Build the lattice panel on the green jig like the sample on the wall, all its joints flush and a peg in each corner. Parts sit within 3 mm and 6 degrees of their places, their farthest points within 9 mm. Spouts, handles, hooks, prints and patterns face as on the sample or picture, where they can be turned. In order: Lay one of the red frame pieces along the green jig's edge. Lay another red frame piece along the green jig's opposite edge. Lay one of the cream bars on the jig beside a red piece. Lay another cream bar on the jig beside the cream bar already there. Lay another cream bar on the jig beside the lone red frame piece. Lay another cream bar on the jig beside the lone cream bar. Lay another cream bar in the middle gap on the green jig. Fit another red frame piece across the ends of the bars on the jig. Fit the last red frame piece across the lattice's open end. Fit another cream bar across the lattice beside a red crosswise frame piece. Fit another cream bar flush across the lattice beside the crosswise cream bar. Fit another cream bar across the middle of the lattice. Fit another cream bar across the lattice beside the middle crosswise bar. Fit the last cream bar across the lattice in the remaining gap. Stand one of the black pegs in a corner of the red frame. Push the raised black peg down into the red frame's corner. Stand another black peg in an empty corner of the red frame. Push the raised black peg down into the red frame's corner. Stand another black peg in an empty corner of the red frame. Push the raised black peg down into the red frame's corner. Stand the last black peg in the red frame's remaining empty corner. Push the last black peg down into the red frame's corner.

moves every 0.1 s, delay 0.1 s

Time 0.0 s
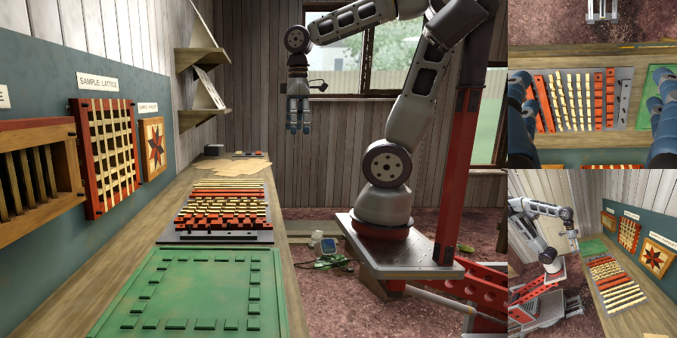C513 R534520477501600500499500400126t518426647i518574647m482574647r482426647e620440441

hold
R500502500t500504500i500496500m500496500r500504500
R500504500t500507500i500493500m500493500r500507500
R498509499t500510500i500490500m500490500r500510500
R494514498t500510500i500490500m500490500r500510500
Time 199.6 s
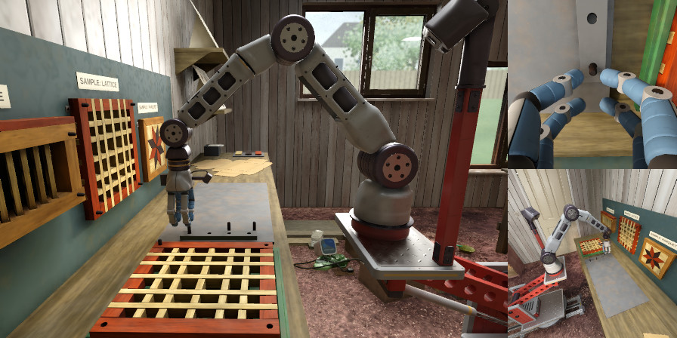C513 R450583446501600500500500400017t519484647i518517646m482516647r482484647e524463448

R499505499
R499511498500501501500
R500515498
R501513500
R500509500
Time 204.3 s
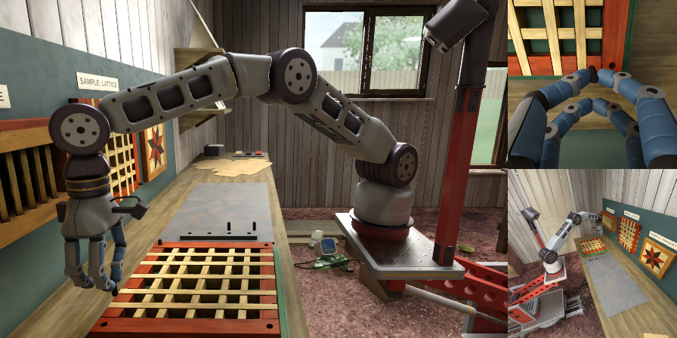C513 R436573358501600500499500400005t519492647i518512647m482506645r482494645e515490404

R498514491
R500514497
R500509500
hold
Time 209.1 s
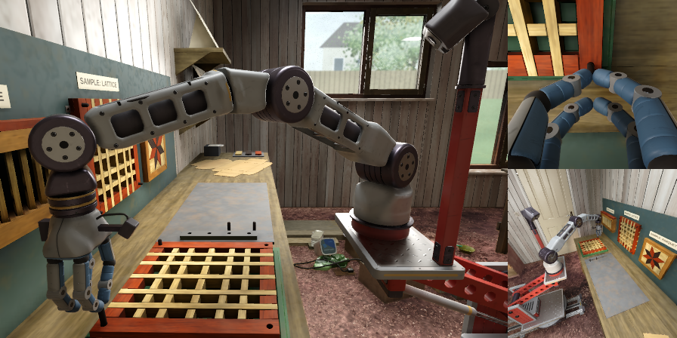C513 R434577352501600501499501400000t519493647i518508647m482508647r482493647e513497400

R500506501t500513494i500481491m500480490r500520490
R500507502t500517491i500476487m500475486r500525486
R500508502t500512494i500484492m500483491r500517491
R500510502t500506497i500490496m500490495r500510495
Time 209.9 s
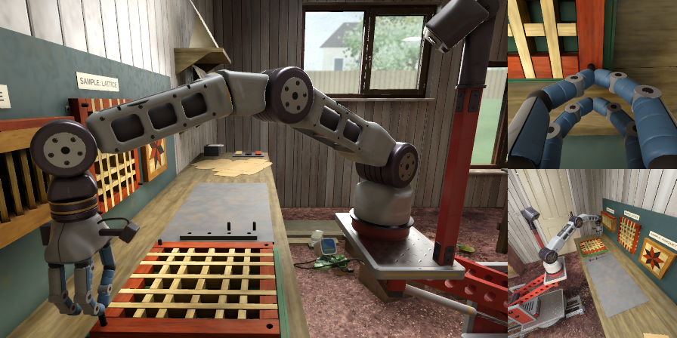C513 R434579352501600500499500400000t519497645i518508646m482506647r482495647e513497400

hold
R500512503
R500514504
R500515503
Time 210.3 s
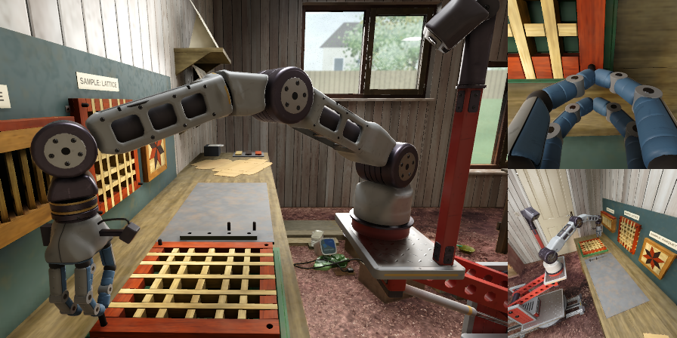C513 R434580352501600500499500400000t519498645i518508646m482506647r482495647e513497400

R500517502
R500519501
R500520501
R499511500i500489496m500489495r500511495
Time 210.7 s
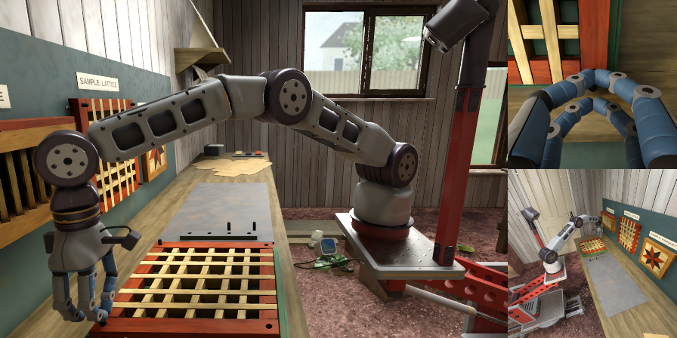C513 R435584353502600500499500400000t520498645i518508646m482506647r482495647e512498400

R498509500t499505498i500488495m500488495r500512494
R498509501i500486495m500487494r500514494
R497509501t499507497i500485494m500485493r500515493
R497508501t499508496i500483492m500484492r500516492
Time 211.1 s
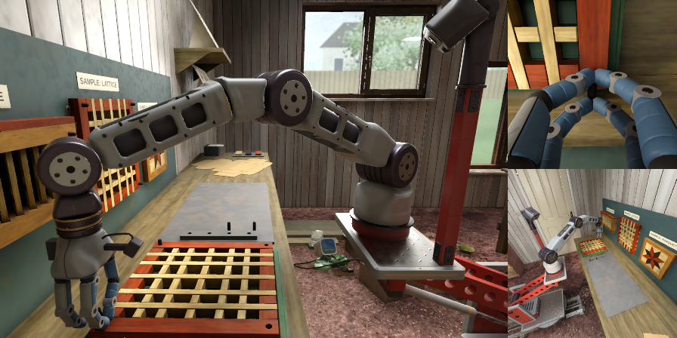C513 R435586353502600500499500400000t520497645i518508647m482506647r482495647e512498400

Rt499509496i500482492m500483492r500517491
Rt498510495i500481491m500482491r500518490
Rt498511495i500480491m500481490r500520490
Rt498512494i500479490m500479489r500521489
R498505501i500477489m500478488r500522488
R500503501t499513493i500476488m500477487r500523487
R502501501t499514493i500475487m500476487r500524486
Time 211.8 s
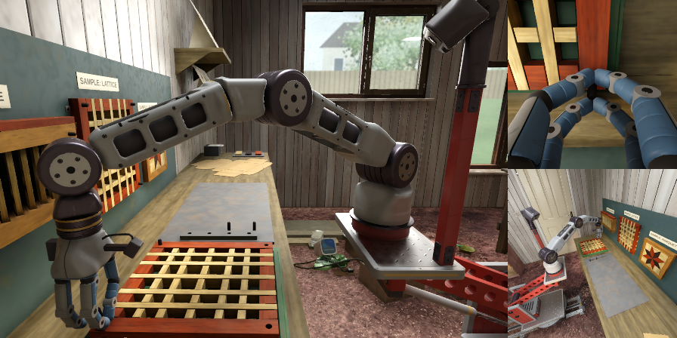C513 R435586353502600500499500400000t520497645i518508646m482506647r482495647e512498400

R503500501t499515492i500474486m500475486r500525485
R502498501i500473485m500474485r500526484
R502497501t499516491i500472484m500473484r500527483
R501497500t499517490i500471483m500472483r500528482
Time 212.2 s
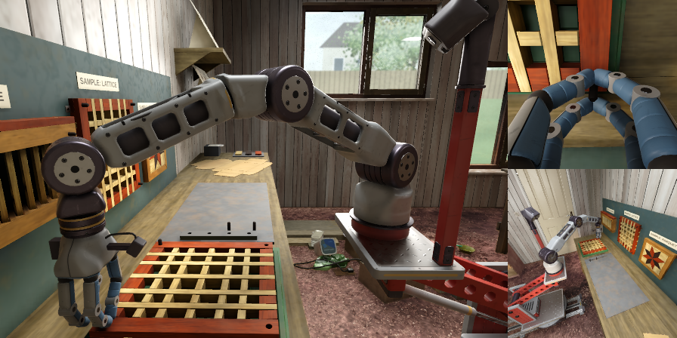C513 R436585353501600500499500400000t519497645i518507647m482506647r482496647e513497400

Rt499518490i500470482m500471482r500529481
Rt500519489i500469481m500470481r500530480
Rt500520488i500468480m500469480r500531479
Ri500467479m500468479r500532478
R501497500t499521487i500466478m500467478r500533477
R503494500t499515491i500474485m500474484r500526484
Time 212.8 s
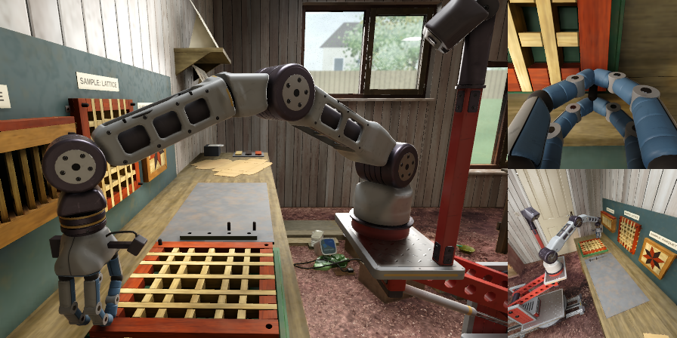C513 R436585353501600501499501400000t519497645i518507646m482505646r482496646e514496400

R505493500t499508495i500484491m500484491r500516491
R506494500t500501499i500494497m500494497r500506497
R506495500t500499499i500497498m500497498r500503498
R506497499
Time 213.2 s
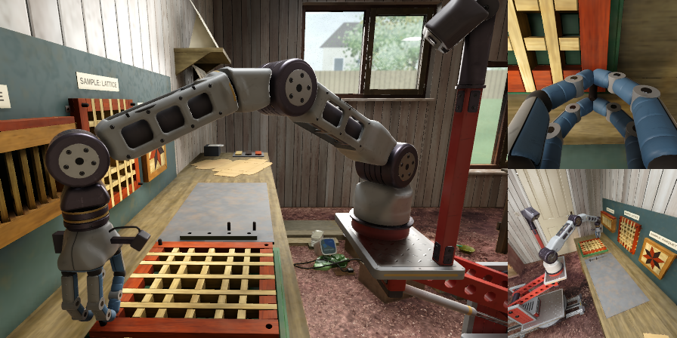C513 R438583353501600500499501400000t519496645i518507646m482506646r482495647e515493400

R506500499
R505500499m500497498r500503498
R504500499i500497499m500497498
hold
